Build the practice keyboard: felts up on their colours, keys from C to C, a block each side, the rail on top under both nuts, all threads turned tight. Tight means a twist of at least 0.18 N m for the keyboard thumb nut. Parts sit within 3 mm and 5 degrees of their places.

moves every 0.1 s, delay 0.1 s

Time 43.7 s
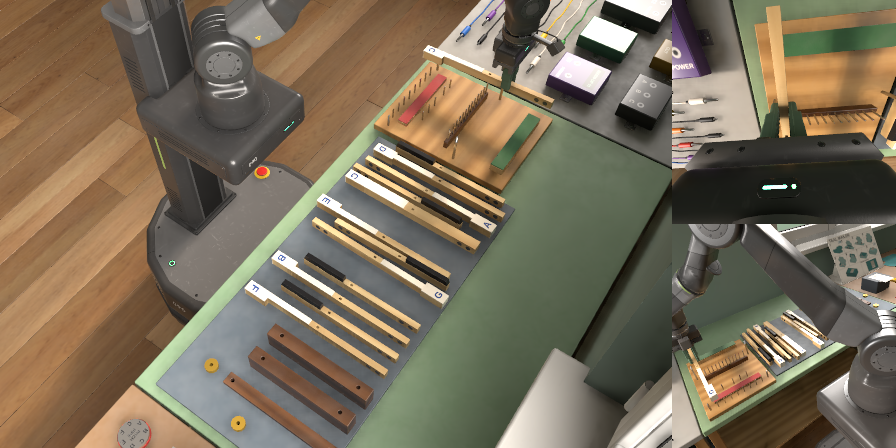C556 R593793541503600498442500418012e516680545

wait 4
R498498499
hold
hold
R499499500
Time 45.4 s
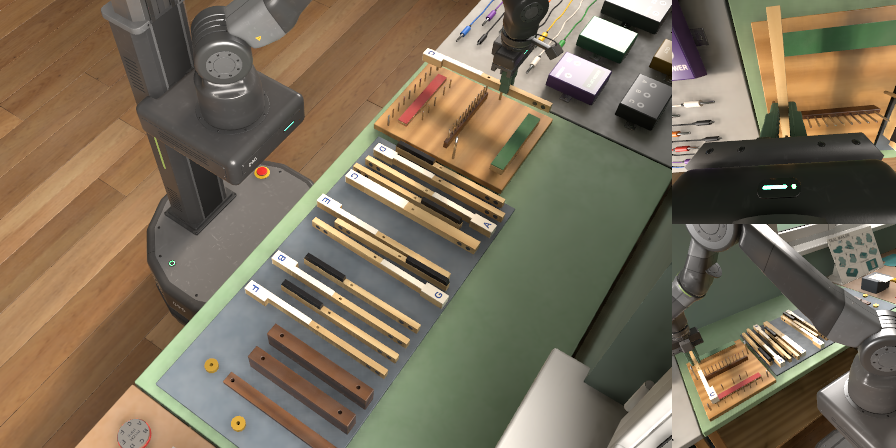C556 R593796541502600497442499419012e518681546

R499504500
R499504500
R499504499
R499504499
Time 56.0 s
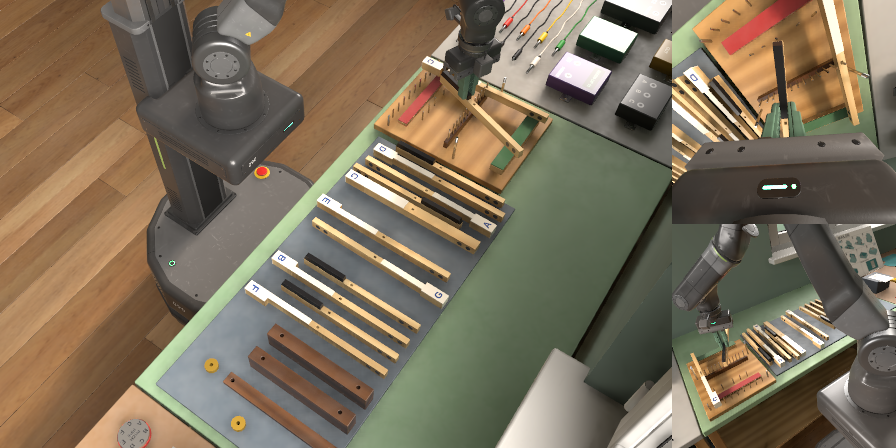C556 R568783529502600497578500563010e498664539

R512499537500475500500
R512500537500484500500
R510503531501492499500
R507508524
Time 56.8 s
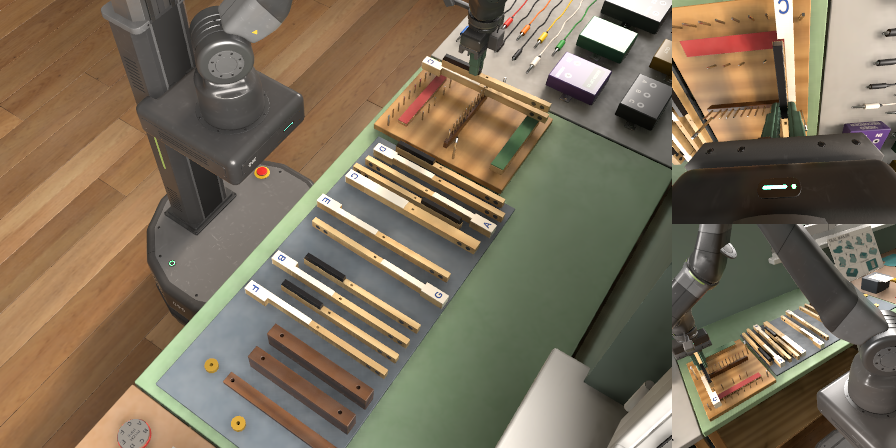C556 R576790549503600499558500582010e505670549

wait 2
R499499500
hold
R499500499499500499500
R499501499
R499502500
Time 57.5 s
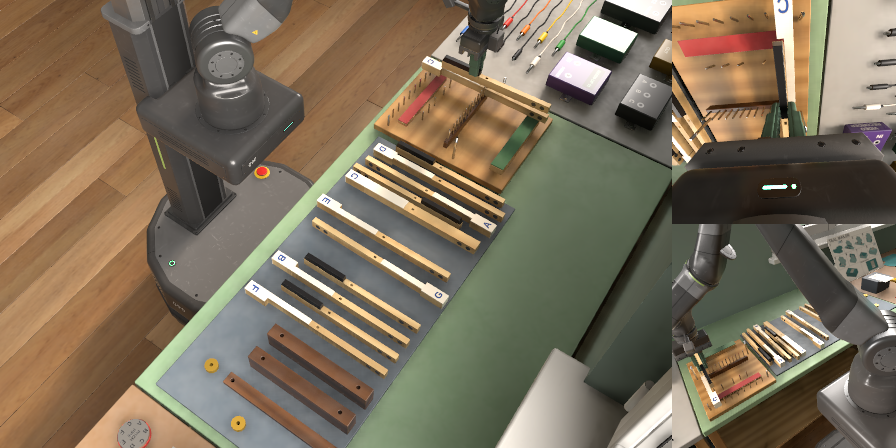C556 R576790549503600498558500582010e505670549

R499504499
R499504499
R499504500
R499504500
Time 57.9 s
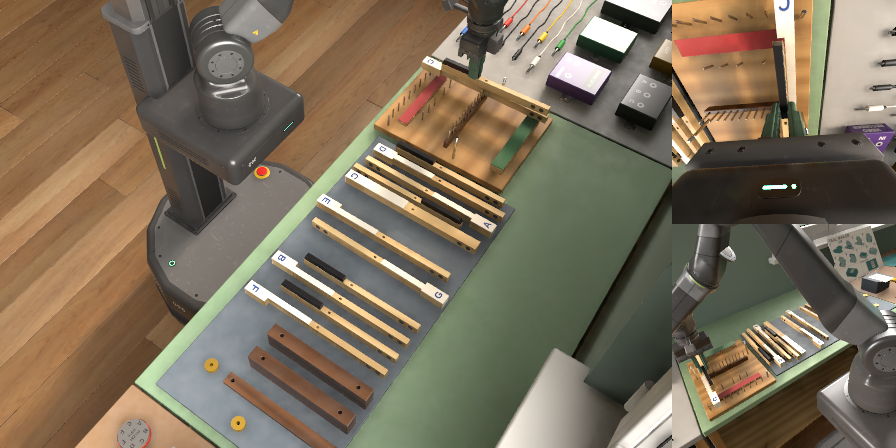C556 R576792549503600498558500582010e506671549

R499504500
R499504499
R499504499
R499504500
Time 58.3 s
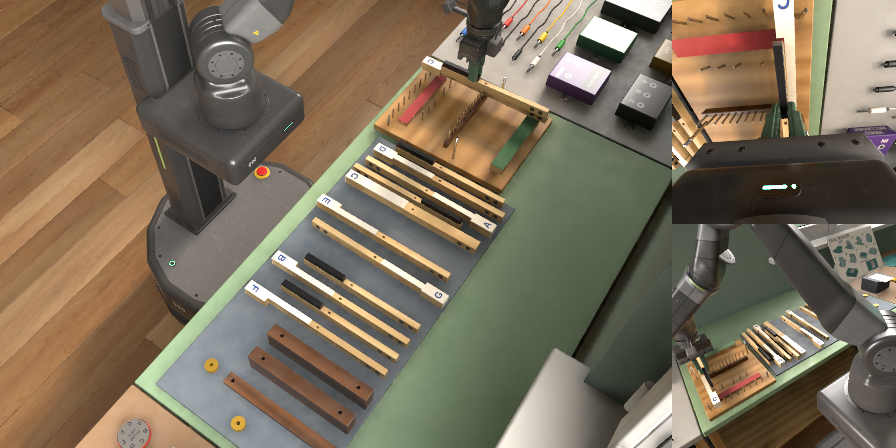C556 R576795549503600498558500582010e507672550

R499504500
R499504500
R499504500
R499504499
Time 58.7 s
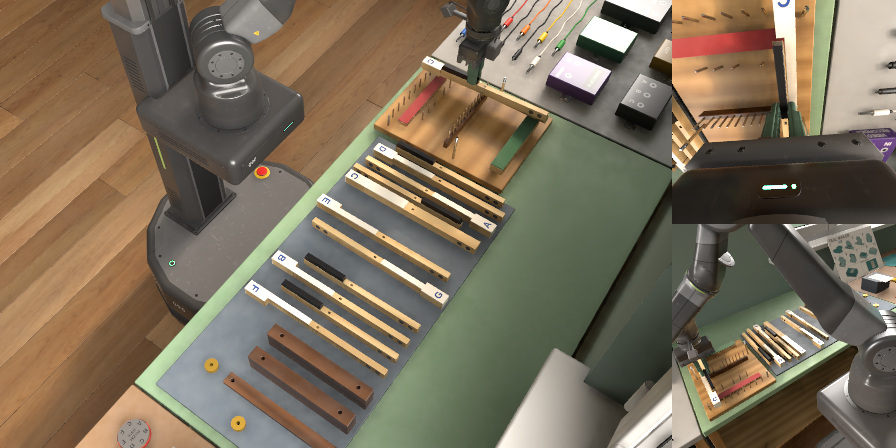C556 R576797549503600498558500582010e508673550

R499504499
R499504500
R499504500
hold
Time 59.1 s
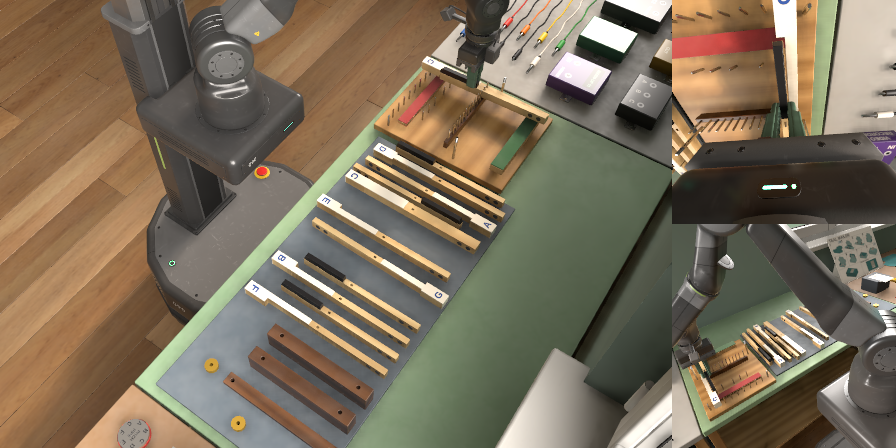C556 R576799549503600498558500582010e510674550

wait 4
R499499499
hold
hold
R499499499500500500510
R499499499500500500505
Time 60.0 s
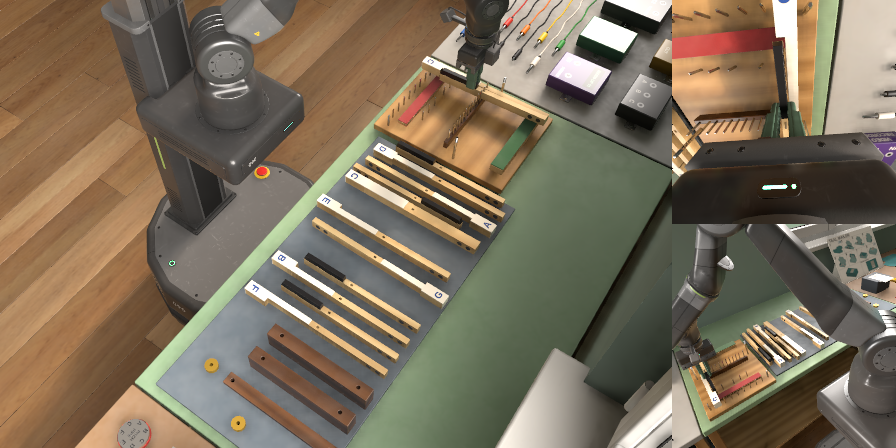C556 R576800549503600498558500582010e510674550

hold
hold
hold
hold
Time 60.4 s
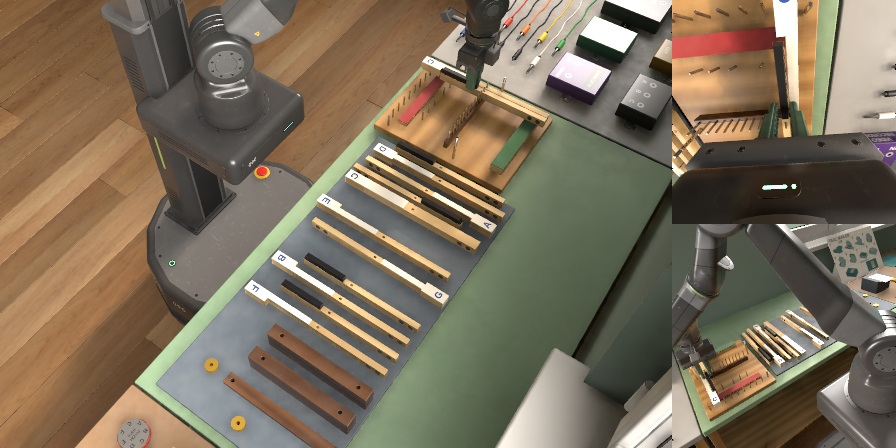C556 R576800549503600498558500582015e510674550

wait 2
R498486499
R498475497
R497475491500504499500
R496483485500510500500
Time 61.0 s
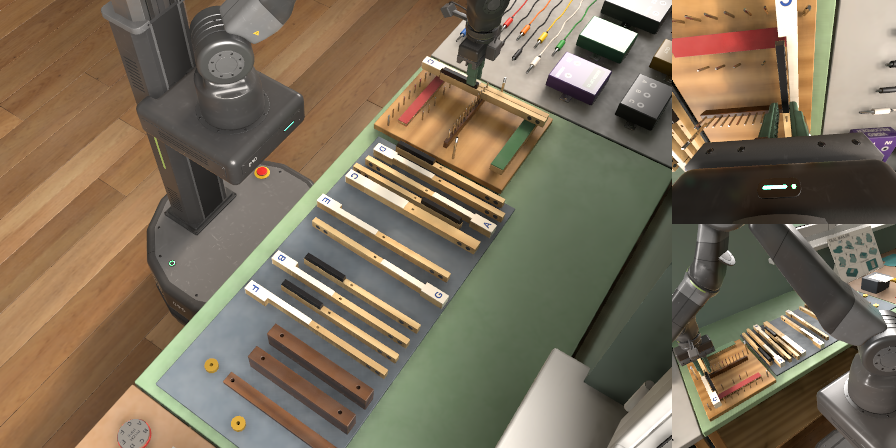C556 R575793548503600498558500581015e505670548

R495491482500519501500
R495497482500528500504
R495498481500532500500
R494499479500533500500
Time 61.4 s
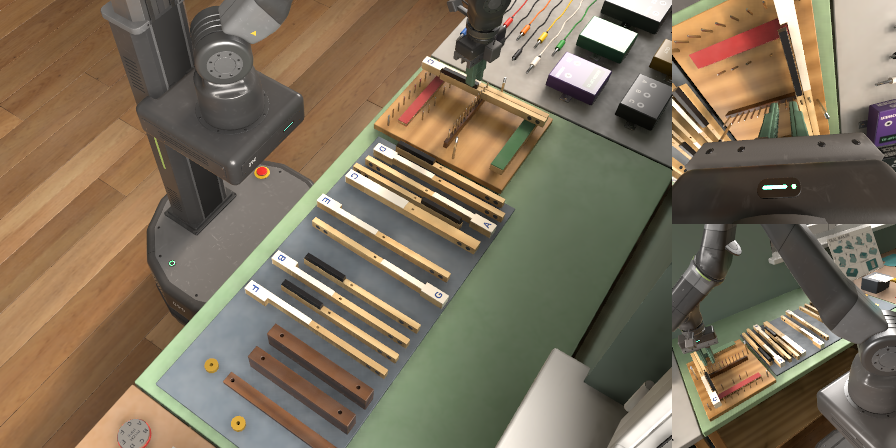C556 R574790540502600497582500557015e504668544

R494500477500533500500
R494499477500533500500
R494499478501533500500
R494499478501533500500
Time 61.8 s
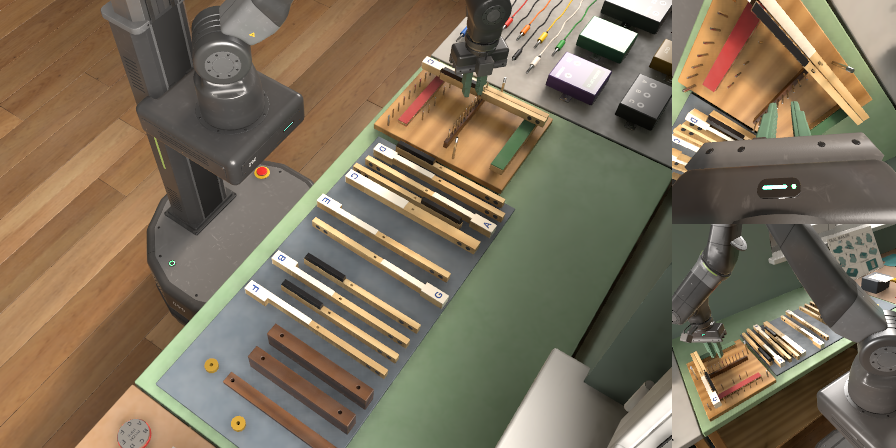C556 R571790530501600497600500509019e504668539

R494499478500533500500
R494499478500533500500
R494499479500533500500
R494499478500533500500
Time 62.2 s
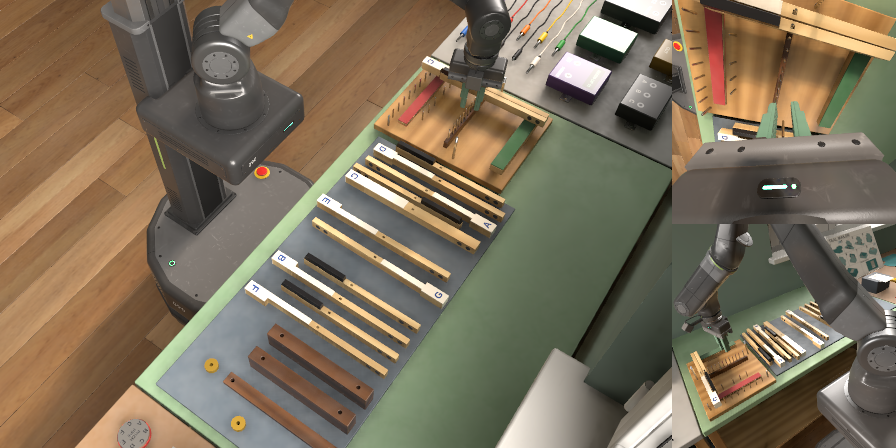C556 R569790520499600498591500459019e504667534

R494499478500533500500
R494499478500533500500
R494499478500533499500
R494499478500533499500
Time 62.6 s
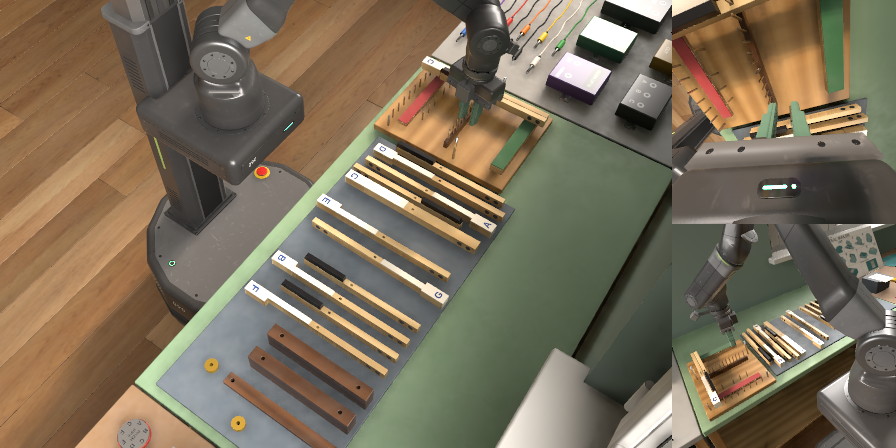C556 R567790511498600499559500419019e503667529

R494499478500533500500
R495499478500533500500
R495500478500533499500
R494500479500533499500
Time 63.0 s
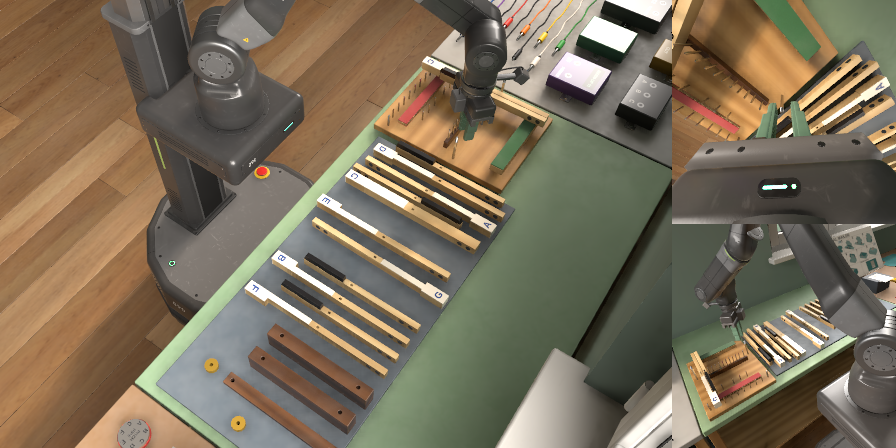C556 R565790501499600500511500401019e503667524

R494499478500533499500
R494499478500533499500
R494499478500532500500
R494500478500529500500
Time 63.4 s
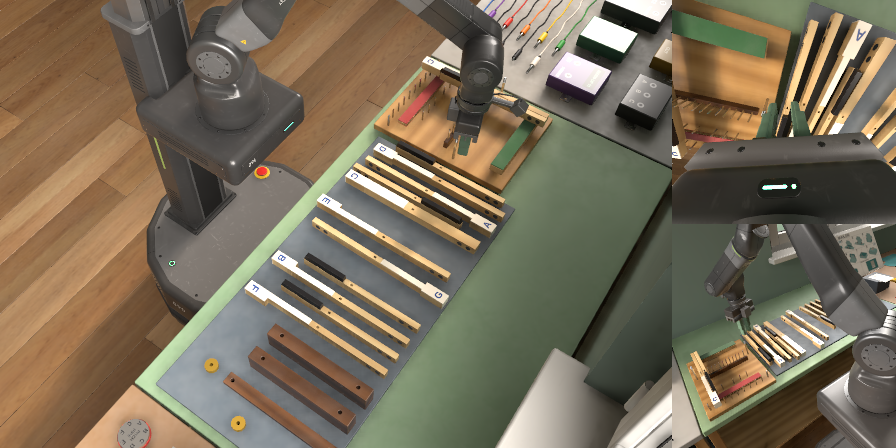C556 R563790491500600500460500408019e502667519

R494505478499518500500
R494510478
R496517484
R498523492
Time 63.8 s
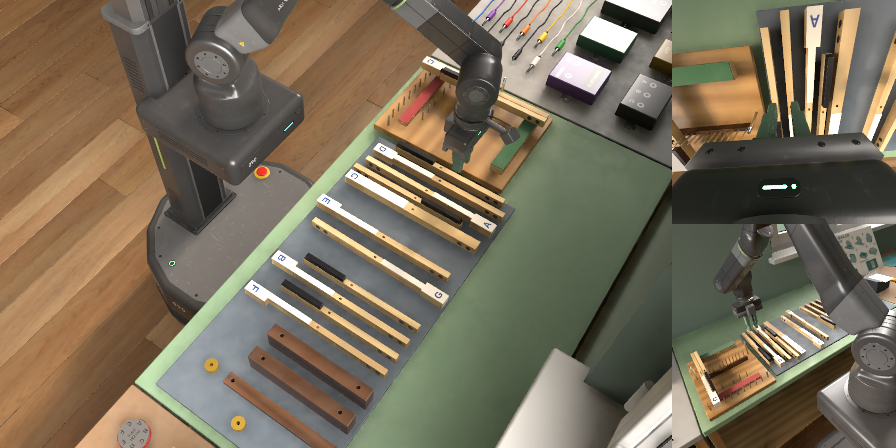C556 R561793481499600500441499419019e505670513

R498523497
R499519499
R499511500
hold
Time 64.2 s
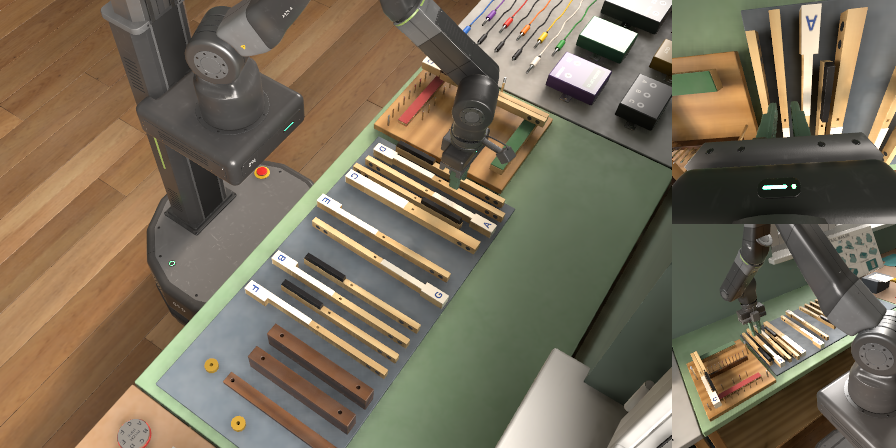C556 R561803480499600500441499419019e509674512

hold
hold
R499505501
R499510501
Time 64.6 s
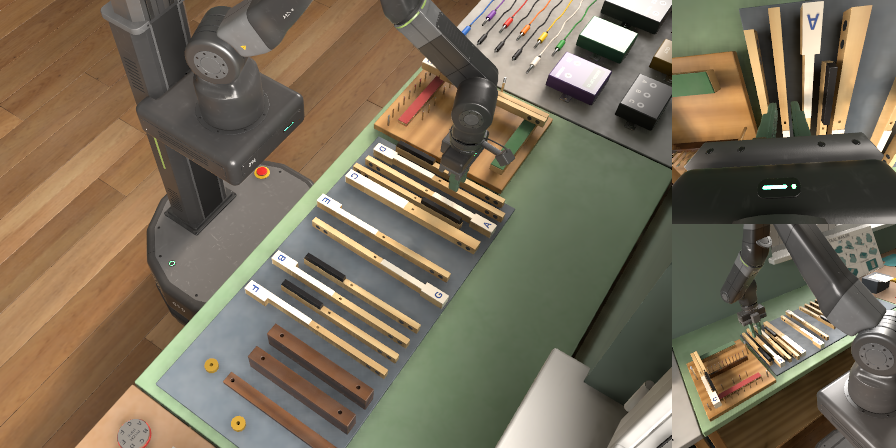C556 R561804480500600499442499419019e510675512

R499510500
R499508500
R499507500
R499507500
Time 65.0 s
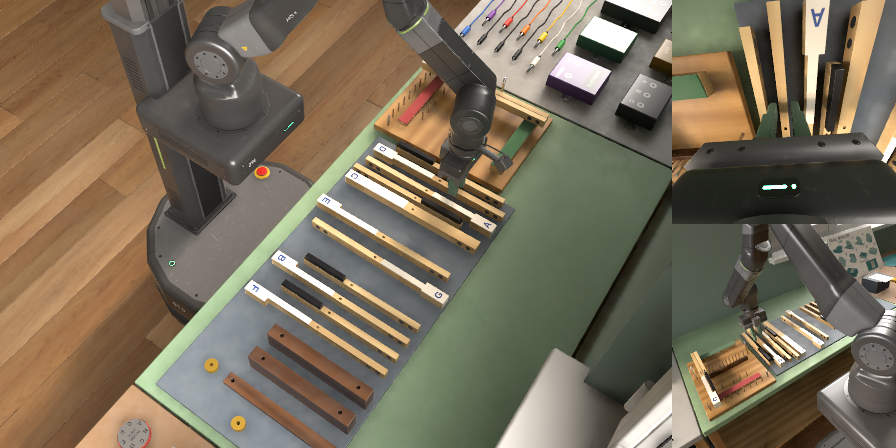C556 R561808480500600500442499419019e512677511

R499504500
hold
hold
R499499500500500499481
hold
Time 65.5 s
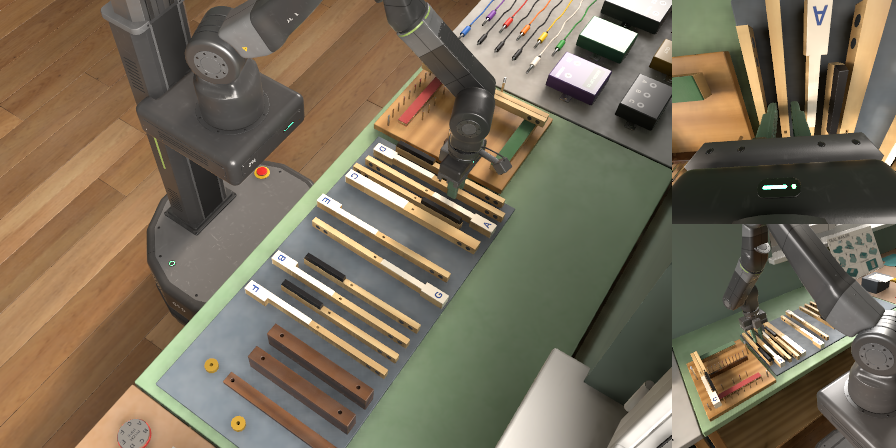C556 R561810480500600499442499419019e513678511

hold
hold
hold
hold
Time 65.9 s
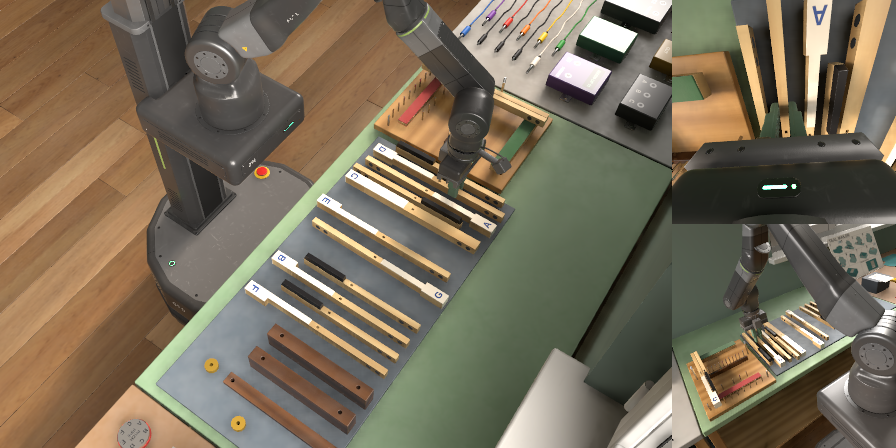C556 R560810480500600500442500419012e512678511

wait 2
R500488500
R500475500
R499468501
R499465501
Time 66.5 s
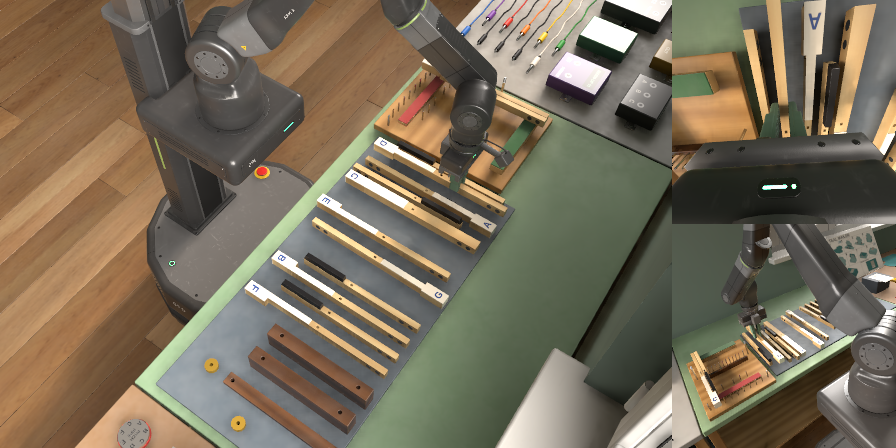C556 R561803480501600499442500419012e510675512

R501465504
R503468509
R509476521
R515484532
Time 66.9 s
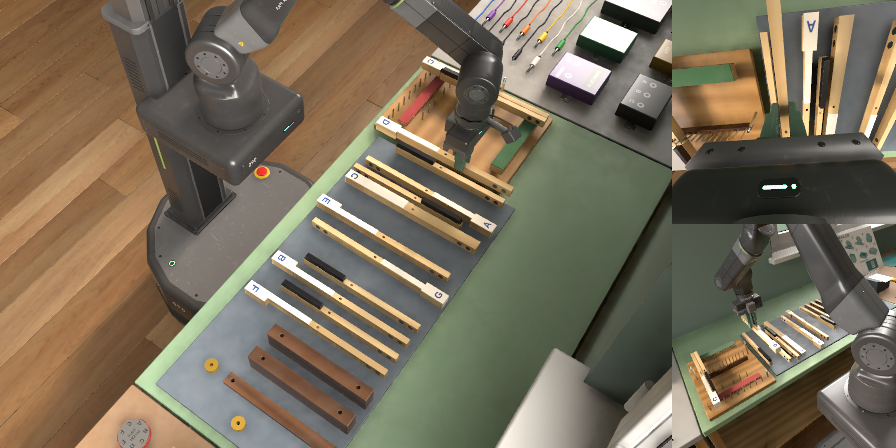C556 R563787485500600500442500419012e501667517

R518492539499500499500
R519498543
R520499544500500498500
R521499544500499498500
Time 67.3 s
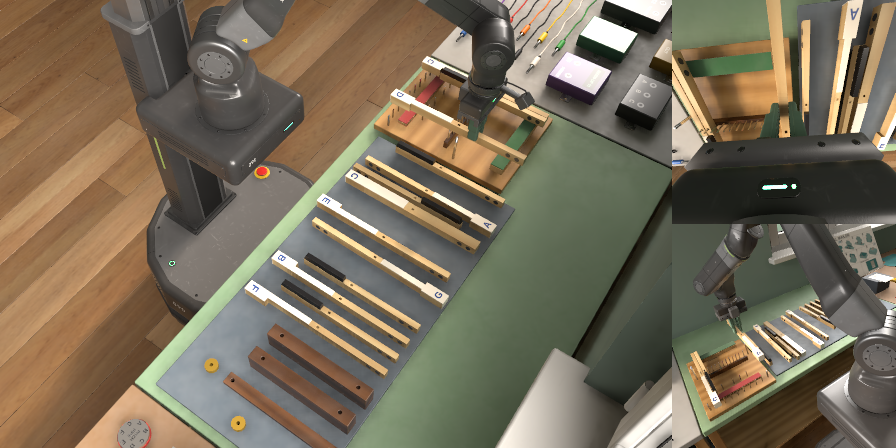C556 R572786504502600498441500419012e503667526

R520499544
R520500544499500499500
R520499543
R518499542500499498500
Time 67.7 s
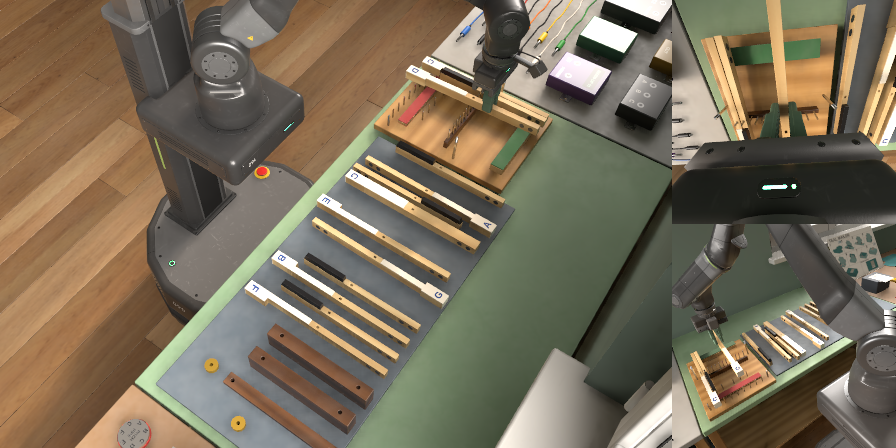C556 R582786523503600497442499419012e507670537

R514502534
R511505525
R507509516
R503512509
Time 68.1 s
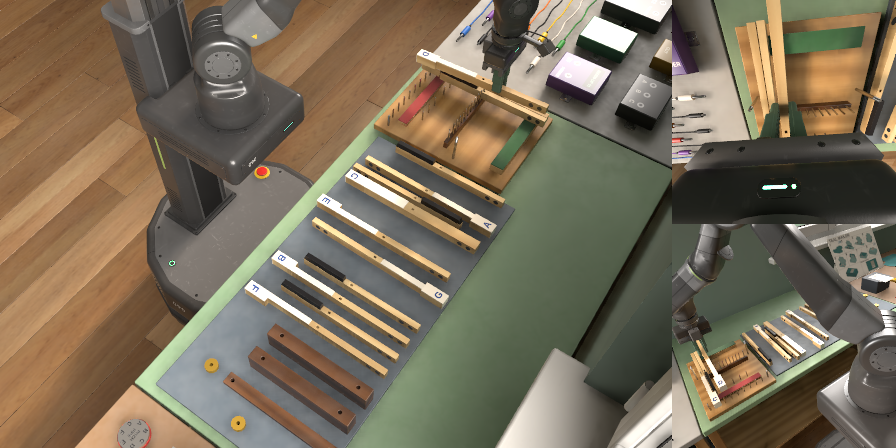C556 R587789535504600497442500418012e511674543

R501508503
hold
hold
hold
hold
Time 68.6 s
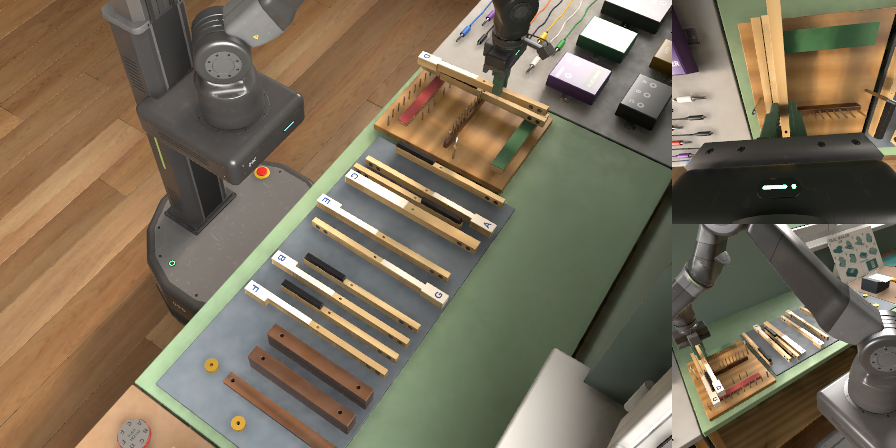C556 R588791536504600497443500418012e512675543

R498500501499500500500
R498501501
R498502500
R499503499
R499503500
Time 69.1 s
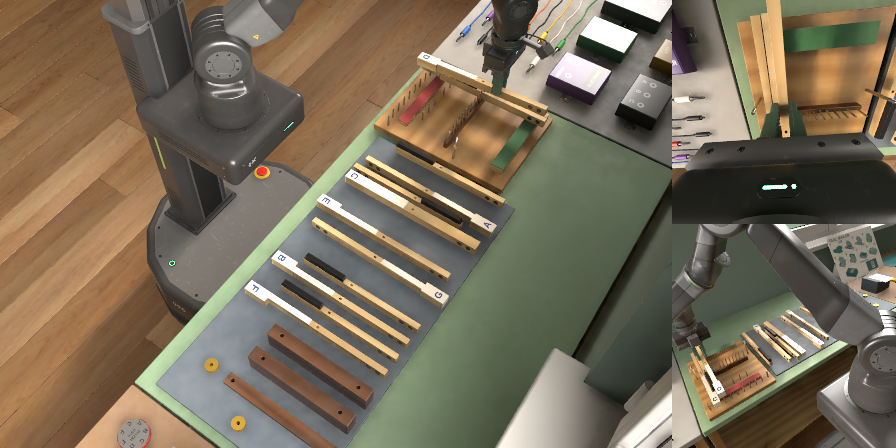C556 R587792536504600496443499418012e513676544

R499503500
R499504500
R499504500
R498504500
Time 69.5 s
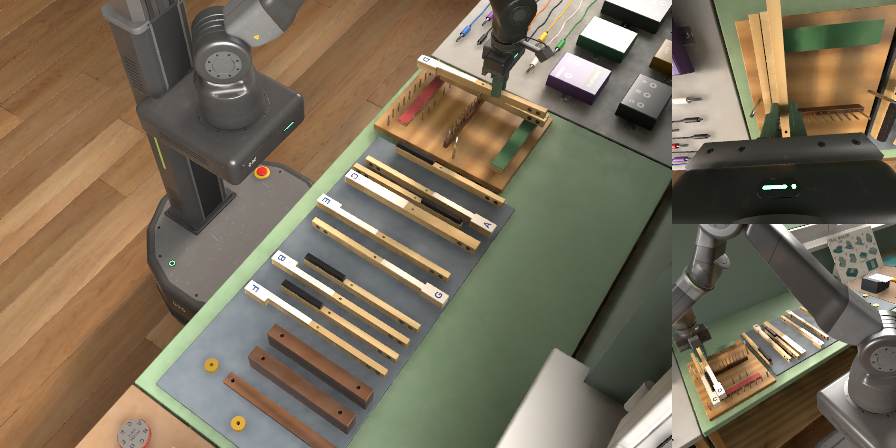C556 R588794536504600496443499418012e514677544

R498504500
R499504500
R499504500
R499503499
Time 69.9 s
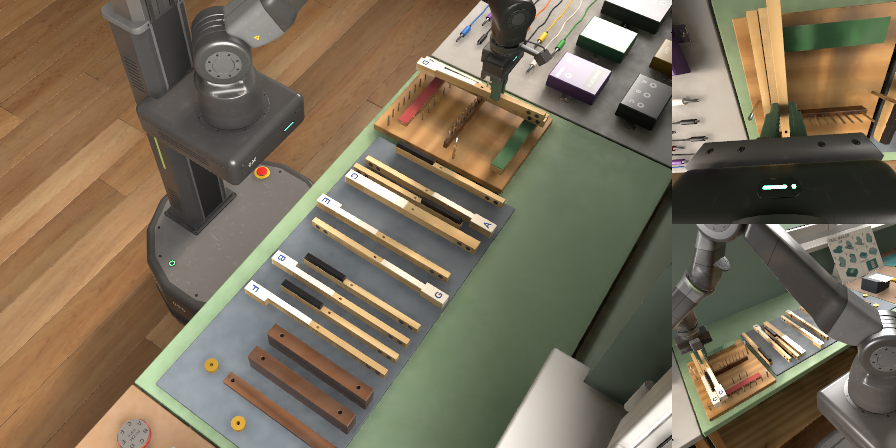C556 R587797537504600496443499418012e515678544

R499503499
R499503500
R498504500
R498504500
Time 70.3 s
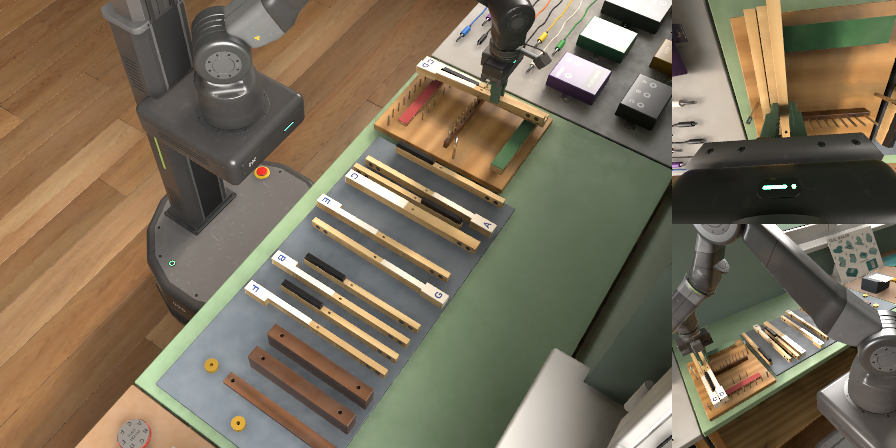C556 R588798536504600496443499418012e516679544

R499504500
hold
hold
hold
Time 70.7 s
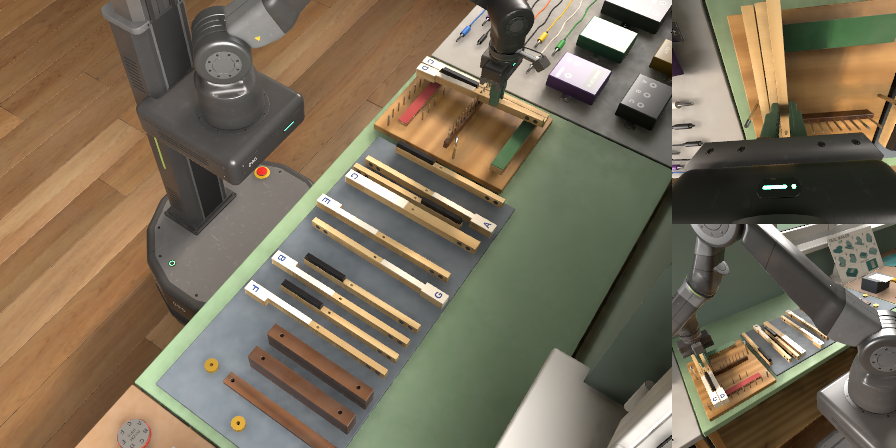C556 R588800536504600496443499418012e516680544

R498499500500501500510
R498499500500501500505
hold
hold
hold
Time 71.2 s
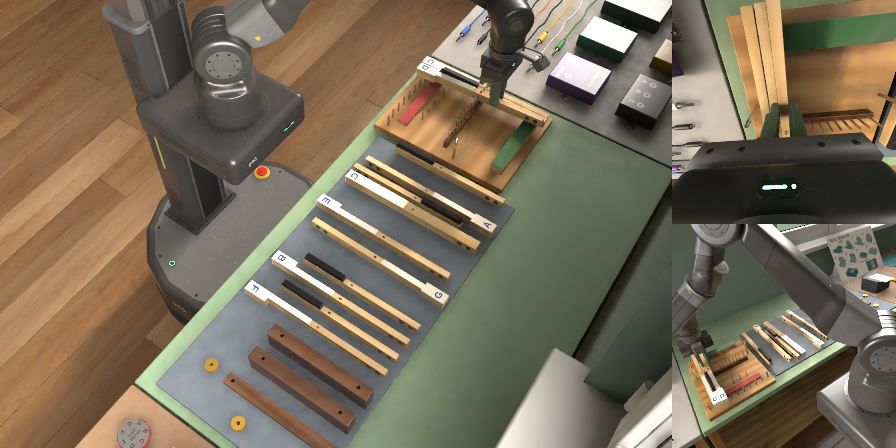C556 R587800536504600496442499419012e516679544

hold
hold
hold
R499487499
R498476498
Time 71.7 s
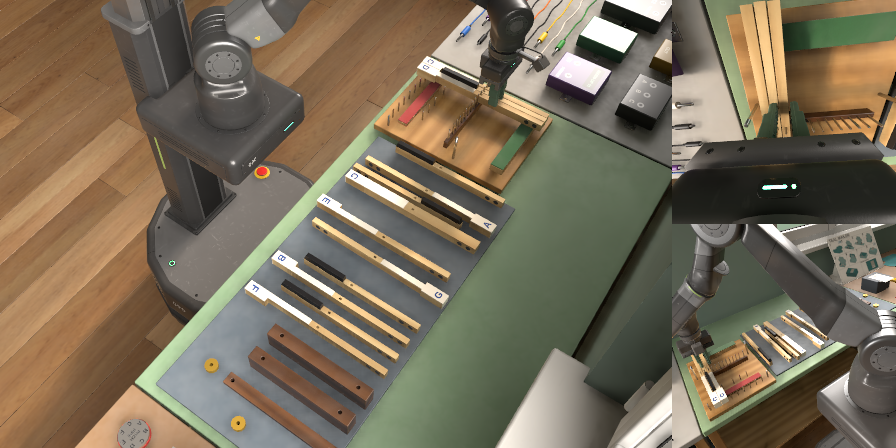C556 R587800536504600496442499419017e515678544

R494475491
R488480483
R481488472
R476495464501500501500
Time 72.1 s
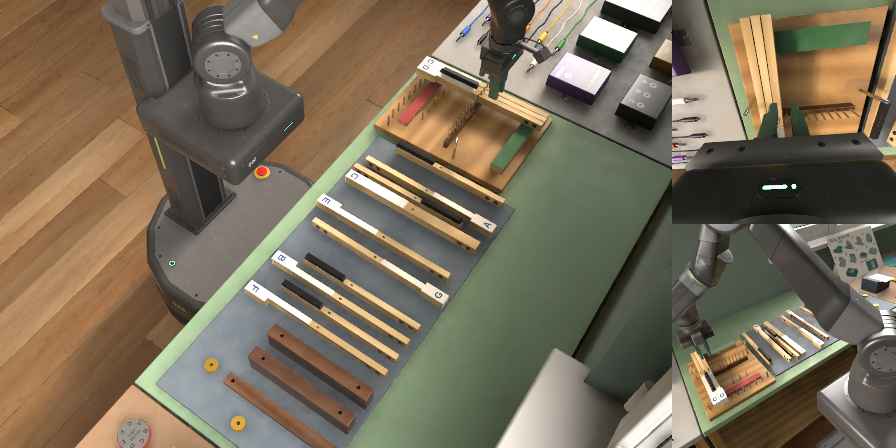C556 R584790531504600496442499419017e509672540

R474499460
R473499459
R472499459500500501500
R472499459501500501500
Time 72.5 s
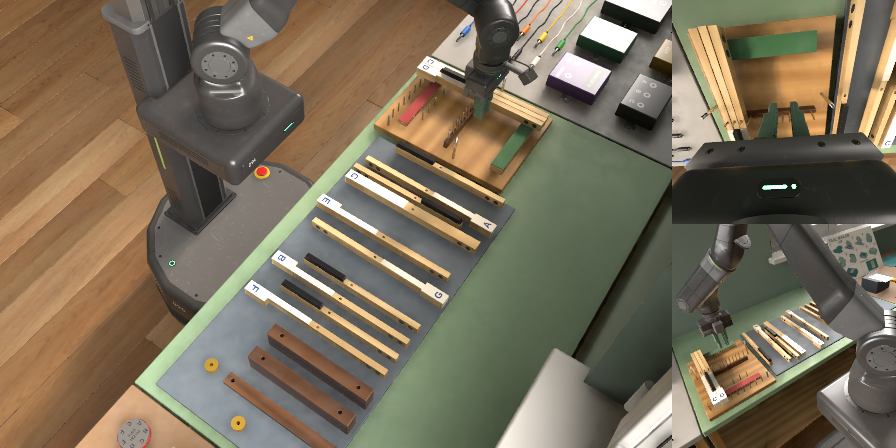C556 R572790513503600497442500419017e504668530

R472500458501500501500
R472499458500500501500
R472499459500500501500
R473499459501500501500
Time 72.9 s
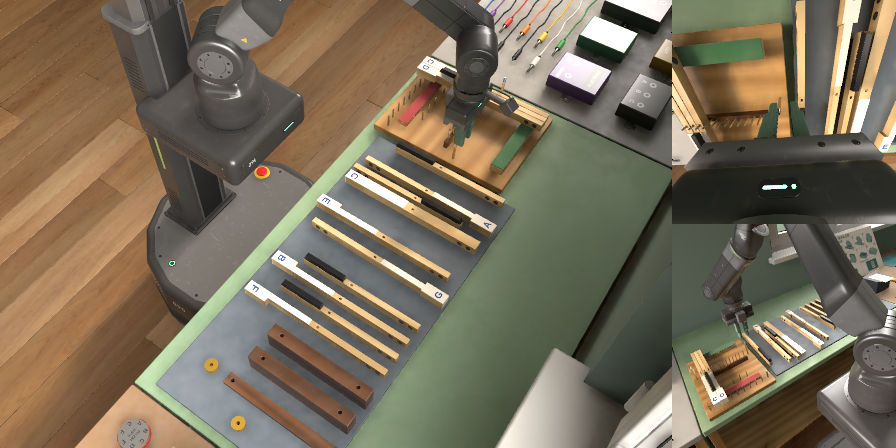C556 R560790495502600499442500419017e499665520

R473499459
R474499462500501501500
R478502468
R483507475
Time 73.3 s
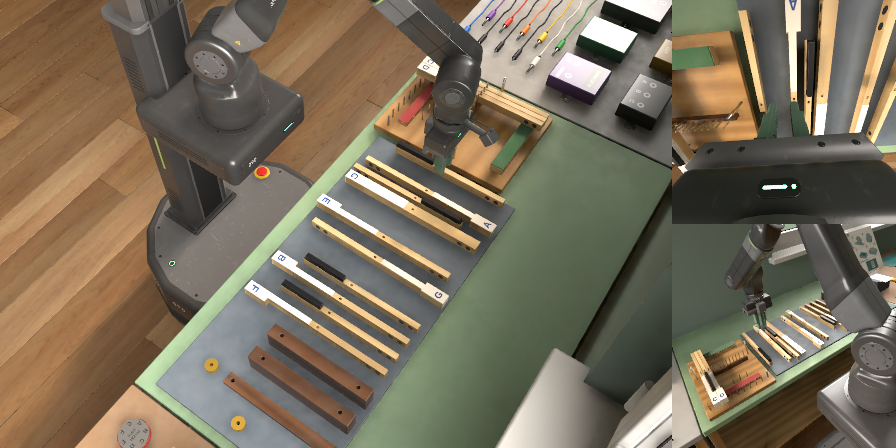C556 R549790477501600500441501419017e495664511

R488513484
R493518491
R496520496
R498518499
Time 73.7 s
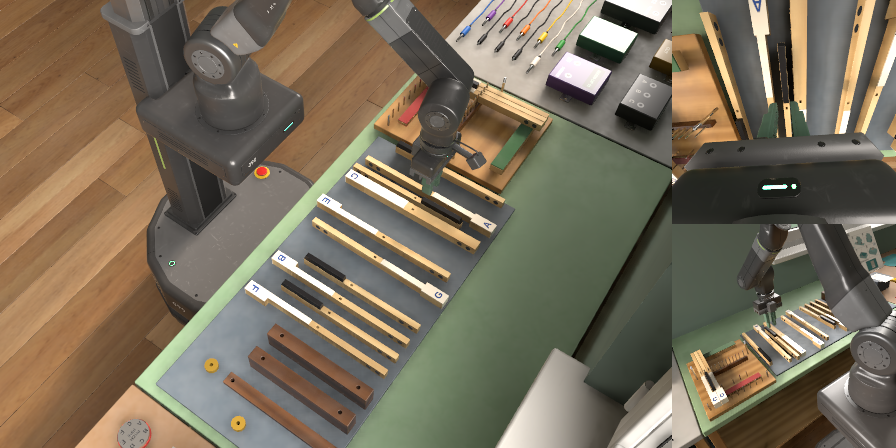C556 R545795471500600500441500419017e497666508

R499509500
hold
R499499500500500500500
hold
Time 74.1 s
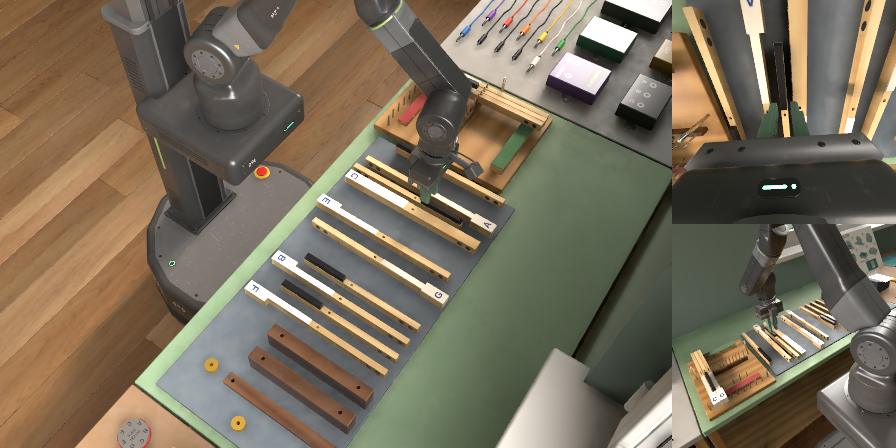C556 R545800470500600500441500419017e500669506

R500500501
R500504501
R499509500
R499510500
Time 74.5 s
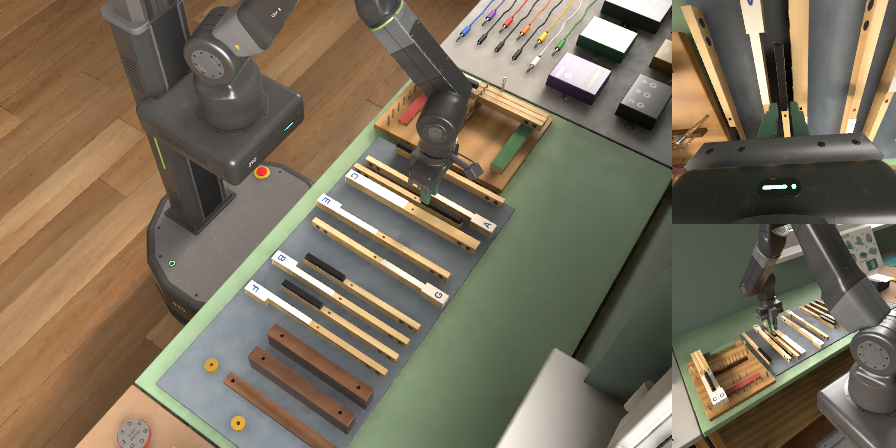C556 R545803470500600500441500419017e502670506

R499509501
R499508501
R499507500
R499504500
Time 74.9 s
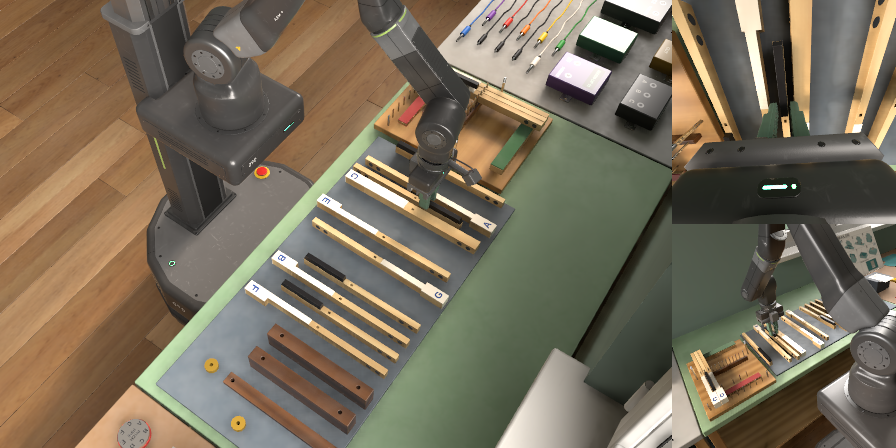C556 R545807470500600500441500419017e504672505

hold
hold
R500499500500500500483
hold
hold
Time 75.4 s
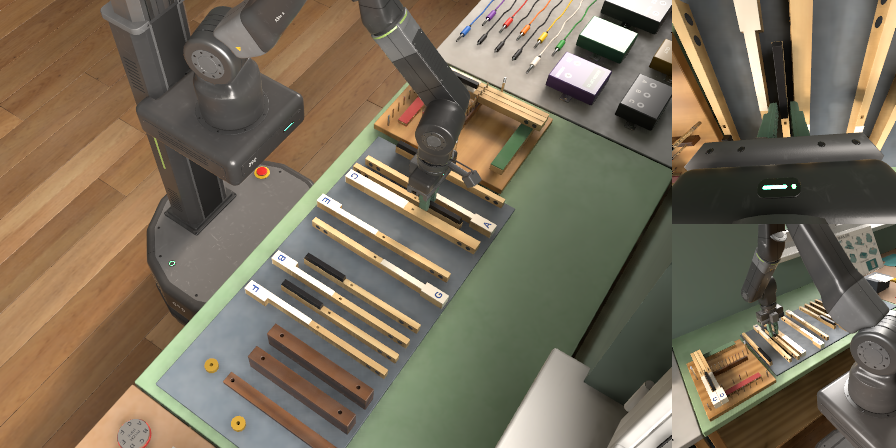C556 R545807470500600500441500419017e504672505

hold
hold
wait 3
R499487500
R499474500
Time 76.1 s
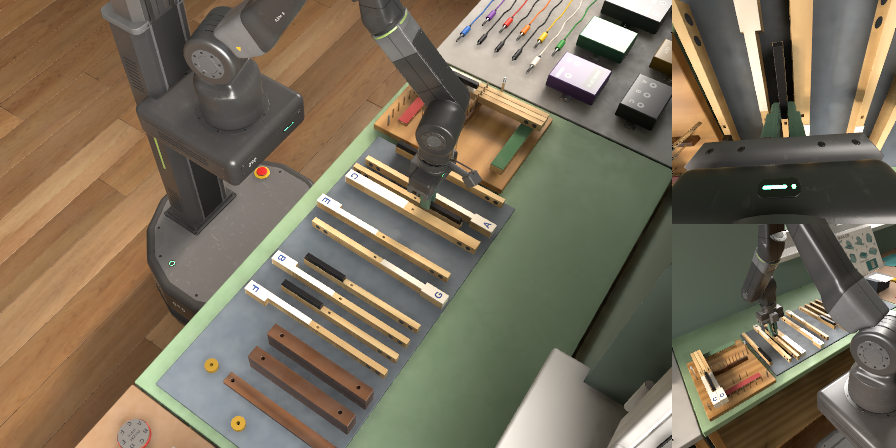C556 R545806470500600500441500419010e503671505

R499466501
R499464502
R501464506
R503468511500498500500
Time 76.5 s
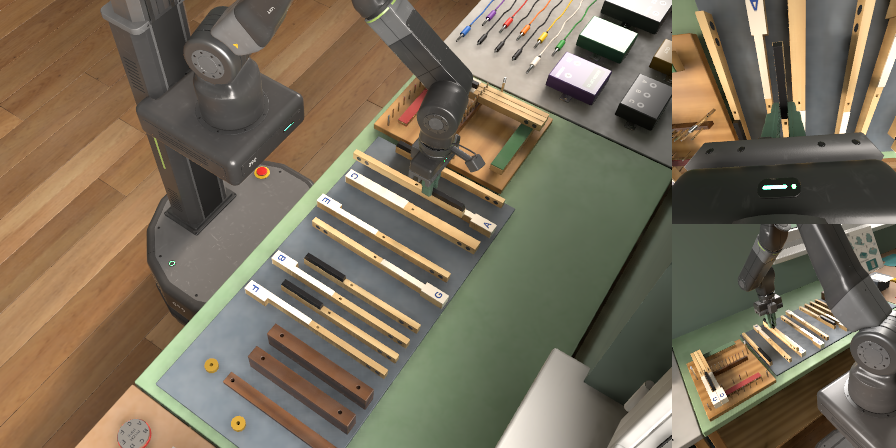C556 R545791471500600500441500419010e494663510

R505478515500490501500
R506488516500481501500
R506495517501473500500
R505497519501469500500
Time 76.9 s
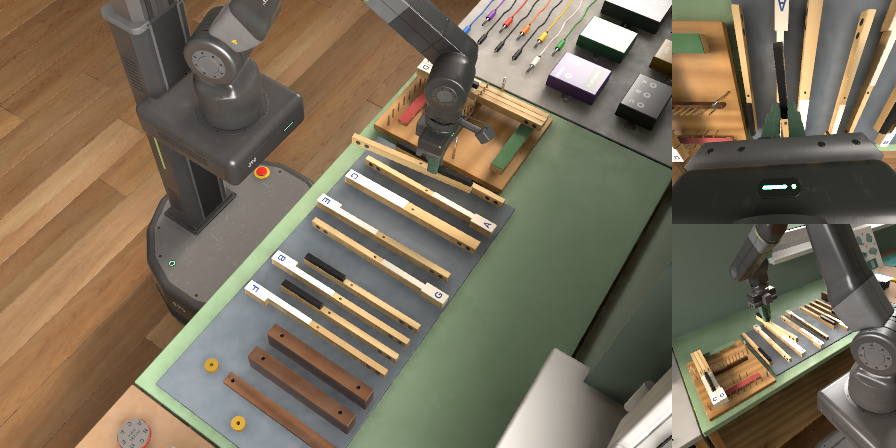C556 R547783477500600500460499408010e491661514

R506498521500468500500
R507499523500468500500
R507499523500469501500
R507499523500469501500
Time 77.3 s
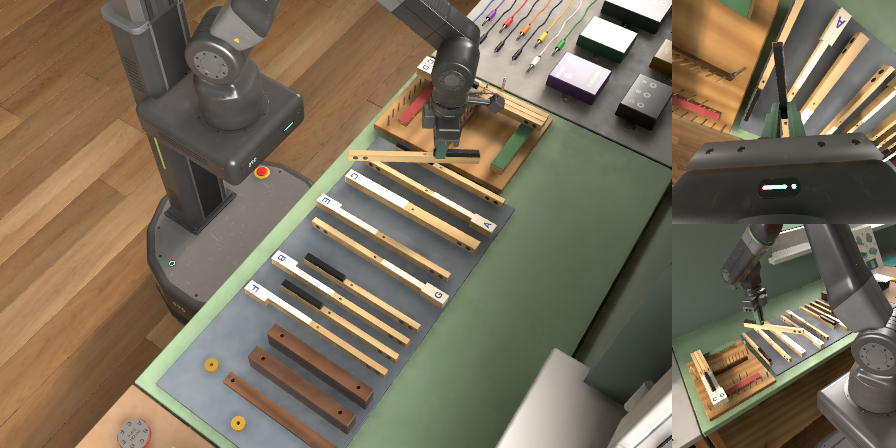C556 R551783487499600500509500400010e492660519

R507499522501468500500
R507499522500468500500
R507499523500468500500
R507499523500468500500
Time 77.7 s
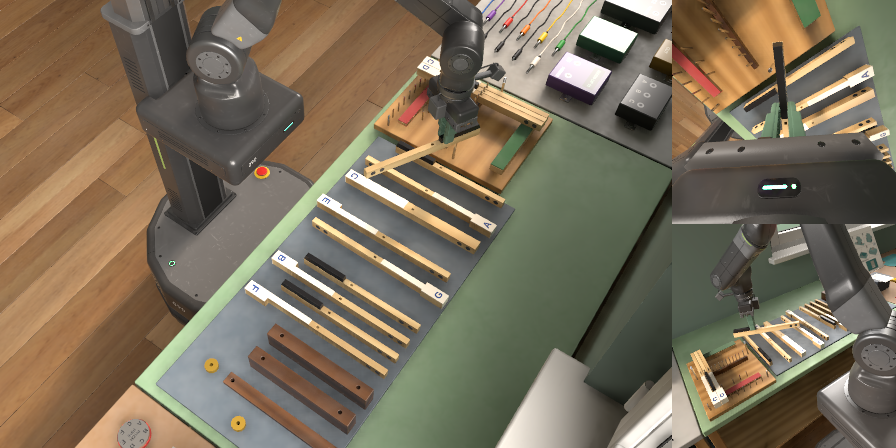C556 R554783497499600499555500417010e493660524

R507499522500468500500
R507499522500468500500
R507499522500468500500
R507499522499468500500
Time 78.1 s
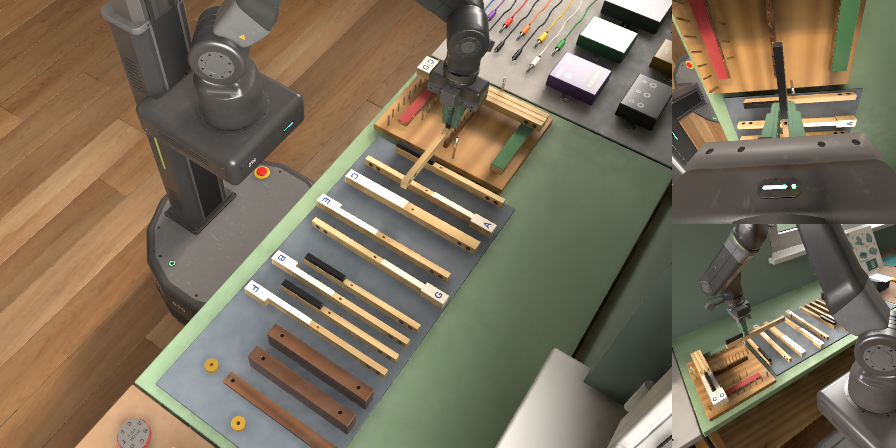C556 R558783507499600499589500454010e494661529

R507499523499468500500
R507499523500468500500
R507499522500468500500
R507499522500468500500
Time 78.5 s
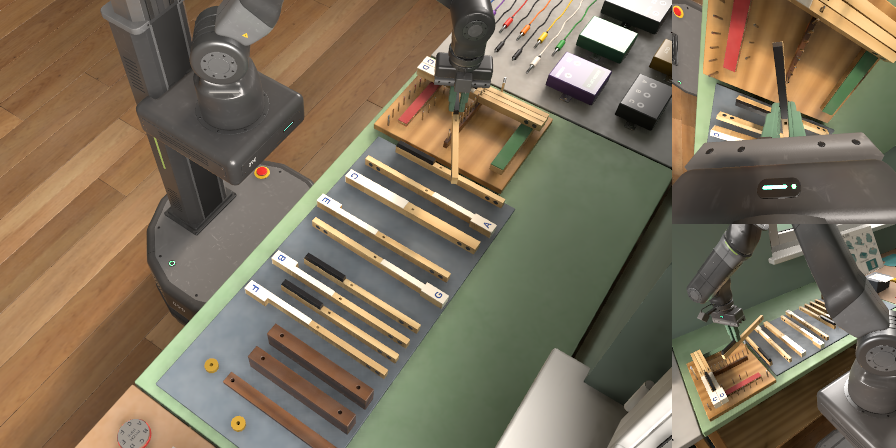C556 R562783517500600498600500502010e495662534

R507499523500468500500
R507499523500469499500
R507499522500469499500
R507499522500468499500
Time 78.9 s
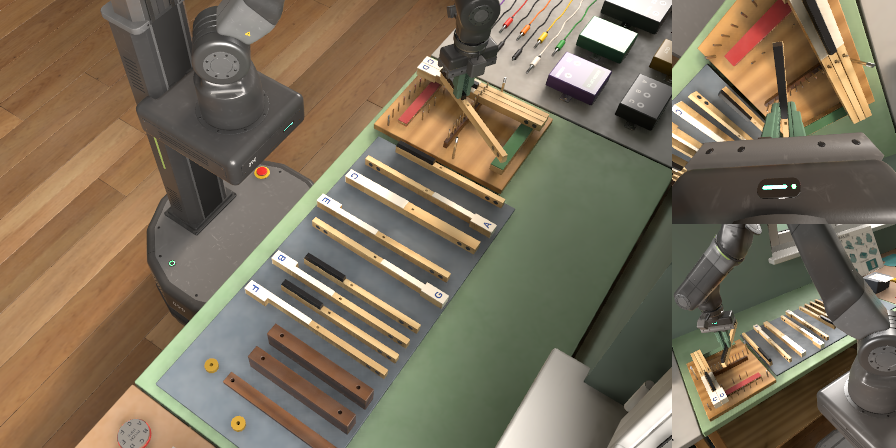C556 R565783528502600498587500550010e496662538

R508499522500470500500
R508500523499475500500
R507504523500486499500
R507508521
